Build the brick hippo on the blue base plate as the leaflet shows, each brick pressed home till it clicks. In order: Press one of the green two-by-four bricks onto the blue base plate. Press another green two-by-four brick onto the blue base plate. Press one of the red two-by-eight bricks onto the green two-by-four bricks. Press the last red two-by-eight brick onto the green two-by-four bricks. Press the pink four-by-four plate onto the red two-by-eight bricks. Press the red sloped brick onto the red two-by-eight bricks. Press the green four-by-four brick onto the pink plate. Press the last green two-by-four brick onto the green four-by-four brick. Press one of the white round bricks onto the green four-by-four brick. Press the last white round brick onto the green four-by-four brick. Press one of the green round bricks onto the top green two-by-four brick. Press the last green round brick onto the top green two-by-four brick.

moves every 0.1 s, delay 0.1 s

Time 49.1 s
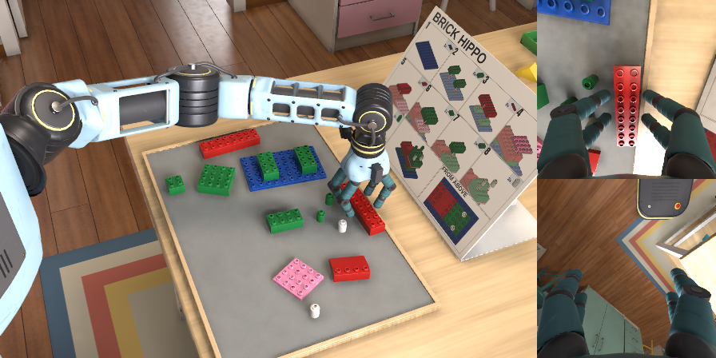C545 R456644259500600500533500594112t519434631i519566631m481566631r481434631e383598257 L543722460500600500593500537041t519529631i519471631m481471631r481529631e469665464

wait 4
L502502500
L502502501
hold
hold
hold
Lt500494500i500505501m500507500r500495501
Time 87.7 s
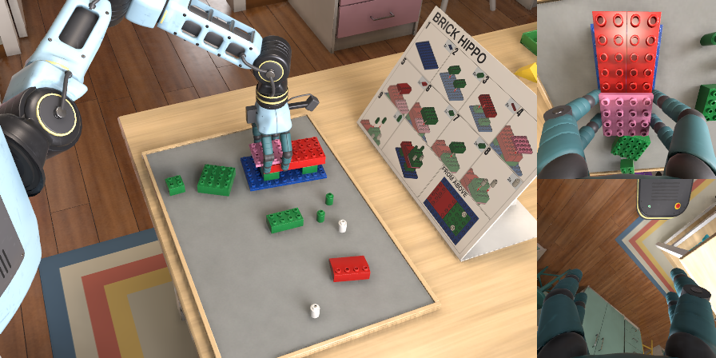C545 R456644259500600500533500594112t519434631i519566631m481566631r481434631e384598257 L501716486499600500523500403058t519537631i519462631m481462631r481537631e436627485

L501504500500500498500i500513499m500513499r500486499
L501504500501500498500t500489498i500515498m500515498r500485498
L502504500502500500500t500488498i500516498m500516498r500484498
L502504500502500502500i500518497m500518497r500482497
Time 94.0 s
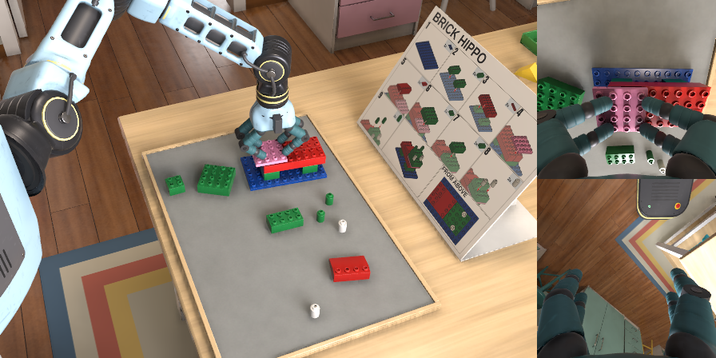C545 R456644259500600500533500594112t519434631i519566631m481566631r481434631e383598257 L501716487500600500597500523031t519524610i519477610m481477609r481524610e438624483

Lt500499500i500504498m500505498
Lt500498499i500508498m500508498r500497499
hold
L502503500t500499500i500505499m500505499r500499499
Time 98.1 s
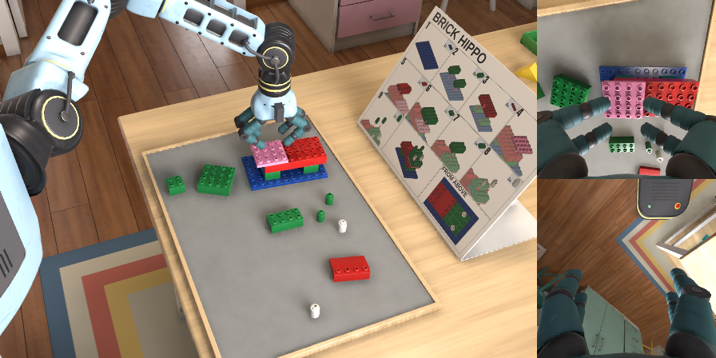C545 R456644260500600500533500594112t519434631i519566631m481566631r481434631e384598257 L501708487498600499597502523034t519525610i519475609m481475609r481525610e436623483

L501485499
hold
hold
hold
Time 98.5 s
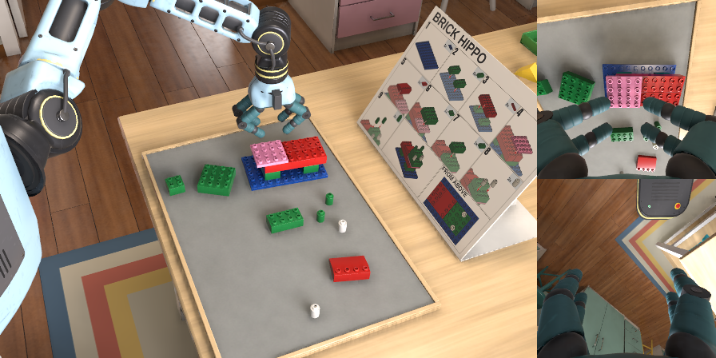C545 R456644259500600500533500594112t519434631i519566631m481566631r481434631e384598257 L501702487500600500597500523034t519525610i519475609m481475609r481525610e433619483

Lm500500501
Lt500505507i500495507m500495507r500505506
Lt500517517i500482518m500482518r500517517
Lt500530520i500468521m500468520r500531520
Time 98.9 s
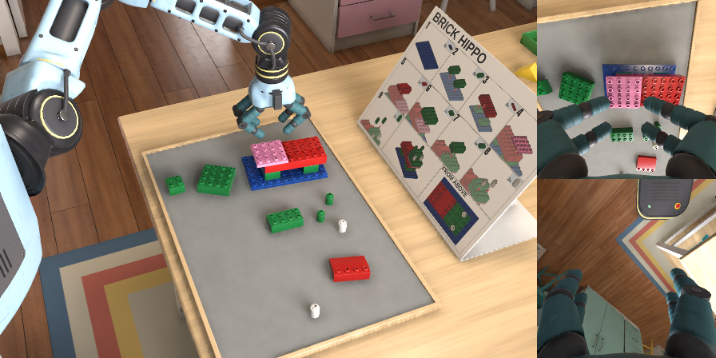C545 R456644259500600500533500594112t519434631i519566631m481566631r481434631e384598257 L501702487500600500597500523039t519528614i519472613m481473613r481528613e433619483

Lt500533514i500469515m500468515r500531515
Lt500521506i500475506m500474506r500526506
Lt500512500i500486501
hold
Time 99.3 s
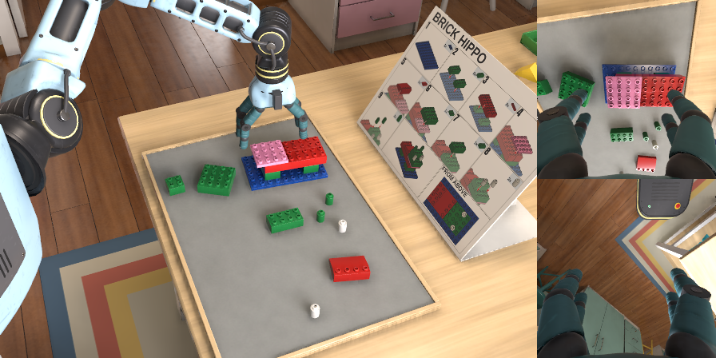C545 R456644259500600500533500594112t519434631i519566631m481566631r481434631e384598257 L501702487500600500597500523108t519563632i519438631m481438631r481562631e433619483

Lm500498500
L504501496t500495500i500506500m500507500r500493500
L512503480500501500500t500487500i500512500m500512500r500487500
L522505461500502500500t500487500m500512500r500488500
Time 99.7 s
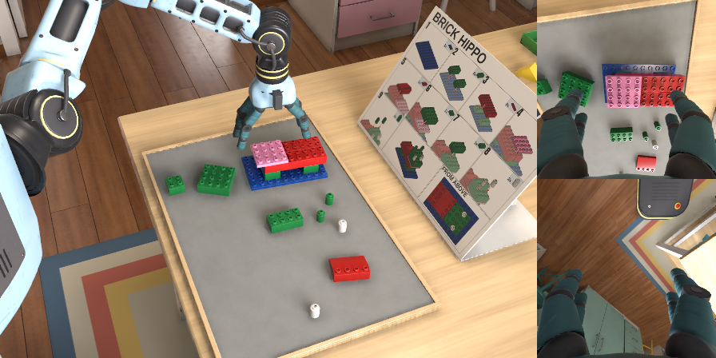C545 R456644259500600500533500594112t519434631i519566631m481566631r481434631e384598257 L501702486500600500597500523109t519563631i519437631m481437631r481563631e433619483

L531508444500504500500t500488500i500511500m500511500r500488500
L536509435500505500500i500511500m500511500r500489500
L539510432500505500500t500495500i500504500m500504500r500495500
L540510431500505500500t500496500i500504500m500504500r500495500
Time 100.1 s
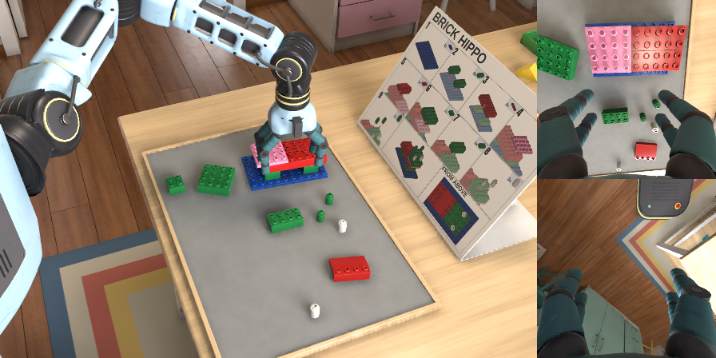C545 R456644259500600500533500594112t519434631i519566631m481566631r481434631e384598257 L511704467500600500598500519082t519549631i519451632m481451631r481548631e441626483

L539511431500505500500t500499500i500499500m500500499r500499500
L539511431499505499500t500493500i500511500m500511500r500488500e539576476
L539511430499505499500t500499500i500503500m500503500r500499500e541561464
L538511432500505499500t500492500i500510500m500511500r500489500
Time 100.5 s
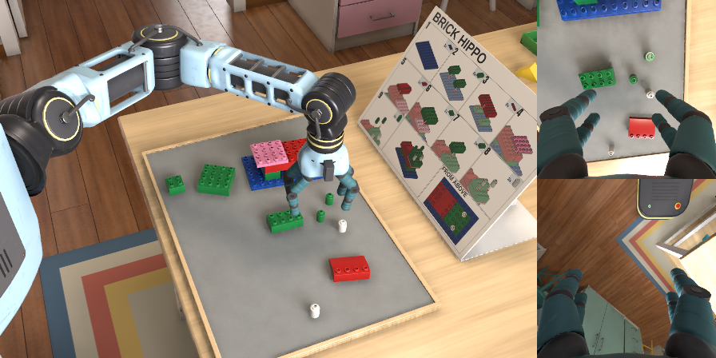C545 R456644260500600500533500594112t519434631i519566631m481566631r481434631e383598257 L524708443499600500599501513072t519544631i519455632m481456631r481542631e456655478

L532515442501504499500t500502500i500498500m500498500r500504500
L525519456m500497500
L515516475
L508509489500501499500
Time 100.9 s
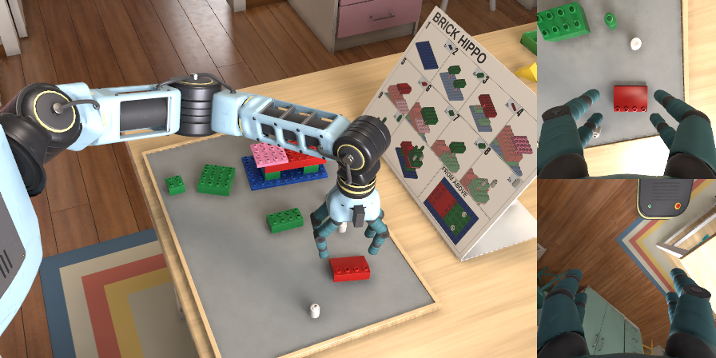C545 R456644259500600500533500594112t519434631i519566631m481566631r481434631e383598257 L533712424499600500600501509072t519544631i519456632m481457631r481543631e470668462

hold
hold
hold
L503510500
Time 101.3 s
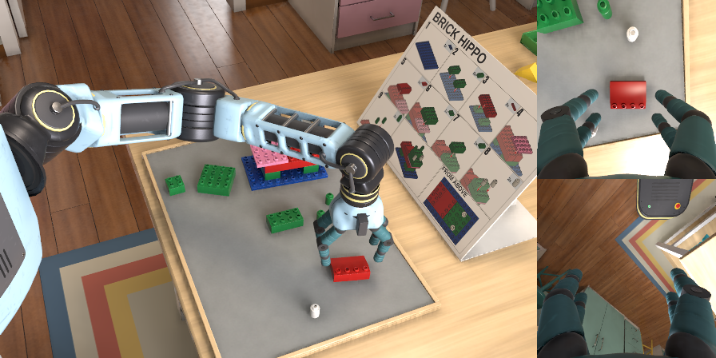C545 R456644259500600500533500594112t519434631i519566631m481566631r481434631e383598257 L534713423500600500600500509074t519545631i519455632m481455631r481545631e471669460

L504518500
L503524500500499500500
L502523500
L502519500
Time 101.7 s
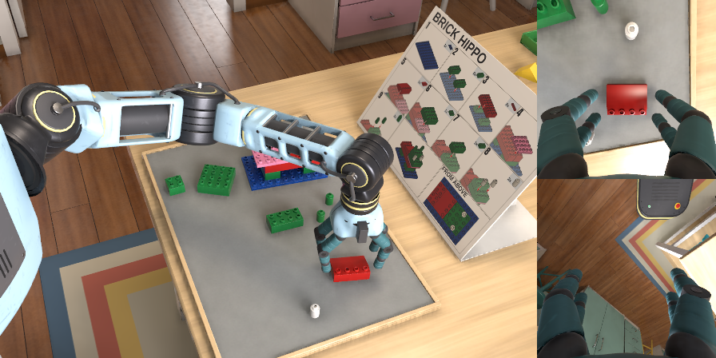C545 R456644259500600500533500594112t519434631i519566631m481566631r481434631e383598257 L535719423500600500600500509074t519545631i519455632m481455631r481545631e471670459

L502514500
L502509500
hold
hold
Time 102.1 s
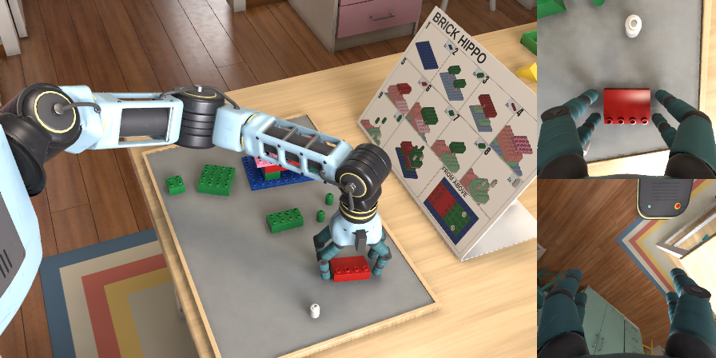C545 R456644259500600500533500594112t519434631i519566631m481566631r481434631e383598257 L535723423500600500600500509074t519545631i519455632m481455631r481545631e470672459

hold
hold
hold
L502502500
L503503500
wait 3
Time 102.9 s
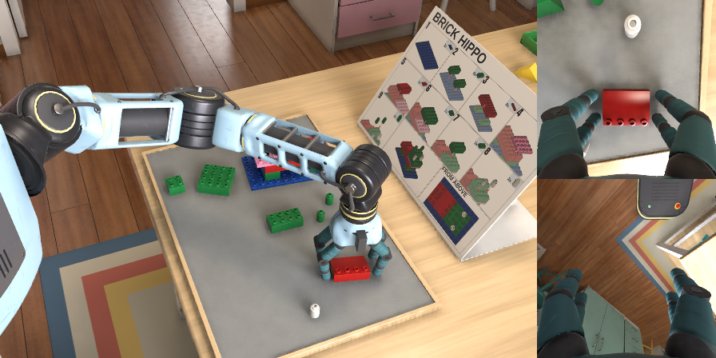C545 R456644259500600500533500594112t519434631i519566631m481566631r481434631e383598257 L535723423500600500600500509074t519545631i519455632m481455631r481545631e470672459

Lt500494500i500504500m500506500r500495500
Lt500488500i500510500m500512500r500489500
Lt500488500r500489500
Lt500488500i500511500m500512500r500489500
Lt500498499i500502499m500504499r500497499
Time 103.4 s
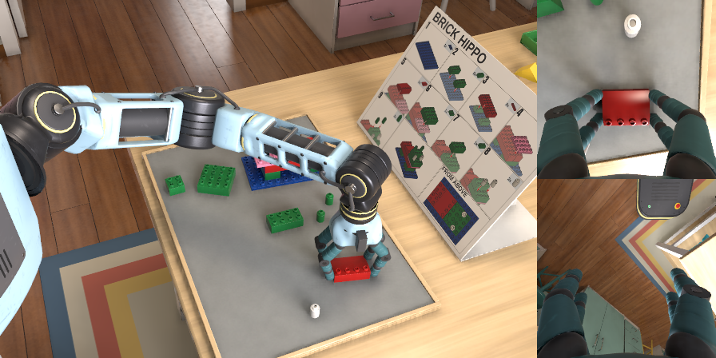C545 R456644259500600500533500594112t519434631i519566631m481566631r481434631e383598257 L535723423500600500600500509058t519536631i519461632m481462631r481538631e470672459

Lt500493498i500511498m500513498r500489498
Lt500488498i500520497m500522496r500480497
Lt500486498i500523496m500525495r500477496
Li500521496
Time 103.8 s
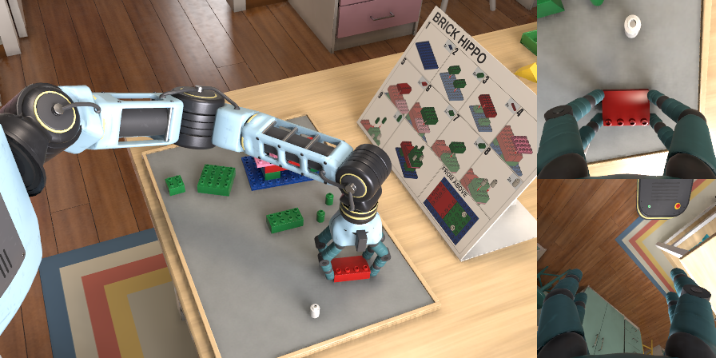C545 R456644259500600500533500594112t519434631i519566631m481566631r481434631e383598257 L535723423500600500600500509053t519534630i519465631m481463631r481537631e470672459

Li500516497m500523496
L502504499
L502501499
L502496500499501500500
L500483504499502500500
